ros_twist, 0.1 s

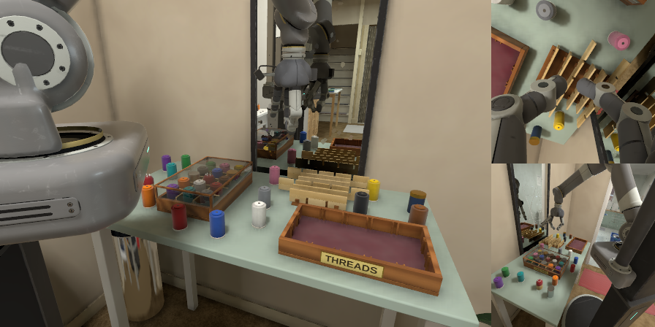R 529 324 228, 0 3 -100, 19 98 3, 10, tips 0 -19 176, 30 123 159, 0 14 177, -30 123 159. Base. Camera 222 -392 375, 23 92 -32, 97 -24 -1

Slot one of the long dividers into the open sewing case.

twist: {linear: {x: 0.140, y: -0.035, z: -0.170}, angular: {x: 0.10, y: -0.02, z: -0.66}}
gripper: {position: 0.011}
thumb: {thumb_x: 0.000, thumb_y: 0.000, thumb_z: 0.000}
index: {index_x: 0.000, index_y: 0.000, index_z: 0.000}
middle: {middle_x: 0.000, middle_y: 0.000, middle_z: 0.000}
ring: {ring_x: 0.000, ring_y: 0.000, ring_z: 0.000}
cmd_vel: {linear: {x: 0.000, y: 0.000}, angular: {z: 0.00}}
